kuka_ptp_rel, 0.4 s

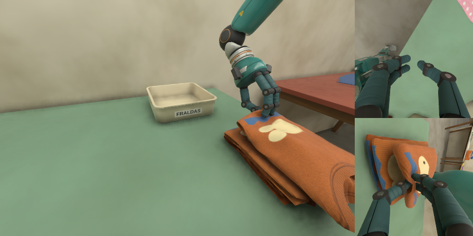R joints -66 137 26 91 -33 81 16, 211 -429 105, -67 30 -68, -62 28 73, 0, tips 0 -12 144, 12 3 146, -12 5 147. L joints 98 91 -90 112 -77 79 43, 404 356 201, 0 0 -100, 100 7 0, 14, tips 0 16 146, 12 -15 147, -12 -15 147. Torso joints 482. Base. Head -46 31. Camera 171 -64 261, 60 -61 -52, -72 -70 0

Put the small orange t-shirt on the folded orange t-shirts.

R: PTP_REL {A1 -0.03, A2 0.13, A3 0.27, A4 -1.00, A5 -1.01, A6 -3.49, A7 -0.20}
L: GRIP(13.4)
